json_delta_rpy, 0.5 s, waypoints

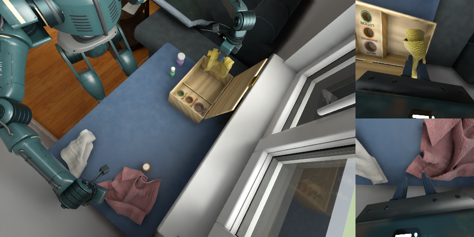R 603 -381 816, 1 0 -100, 89 46 1, 36. L 493 389 967, -1 3 -100, -21 98 3, 12. Base. Camera 693 -198 1576, -15 33 -93, 64 75 17

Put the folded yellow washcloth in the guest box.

{"right": {"position": {"x": -0.1, "y": -0.1, "z": 0.0}}, "left": {"position": {"x": 6.0, "y": 0.3, "z": -96.3}, "rotation": {"roll": 7.4, "pitch": 1.6, "yaw": 0.1}, "grip": 0.06}, "base": {"forward": 0.0, "left": 0.1, "turn_left": 0.0}}
